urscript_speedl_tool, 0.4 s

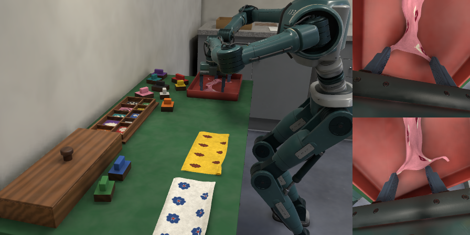R 229 471 1578, 0 100 -1, -86 0 51, 57. L 160 471 1404, 0 100 1, 99 0 -13, 82. Base. Camera 490, 0 40 92, 100 0 0

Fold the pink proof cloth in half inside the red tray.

speedl(in_tool([-0.001, -0.002, 0.024, 0.02, 0.00, 0.00]), a=5) # right
rq_move(123) # right
speedl(in_tool([-0.002, 0.003, 0.014, 0.00, 0.00, 0.00]), a=5) # left
rq_move(64) # left
set_base([0.000, 0.000, 0.000])
